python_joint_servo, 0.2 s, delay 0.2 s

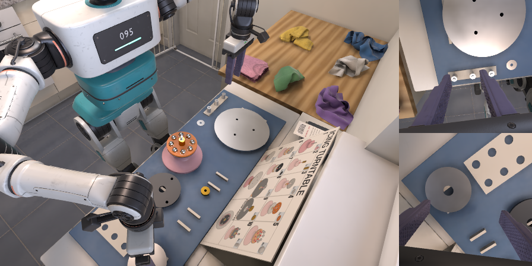R joints 87 45 -82 74 -94 95 -19, 553 -317 108, -1 0 -100, -75 67 1, 122. L joints 131 59 -121 119 -70 85 -123, 380 269 186, 0 0 -100, 6 -100 0, 50. Torso joints 332. Base. Camera 735 -376 746, -38 49 -78, 76 65 4
right.servo_j([1.510, 0.783, -1.436, 1.298, -1.632, 1.651, -0.331])
right.gripper.move(0.122)
left.servo_j([2.284, 1.037, -2.107, 2.086, -1.230, 1.491, -2.146])
left.gripper.move(0.050)
torso.move(0.332)
base.move(0.000, 0.000, 0.000)

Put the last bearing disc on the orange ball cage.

right.servo_j([1.463, 0.774, -1.448, 1.143, -1.663, 1.582, -0.476])
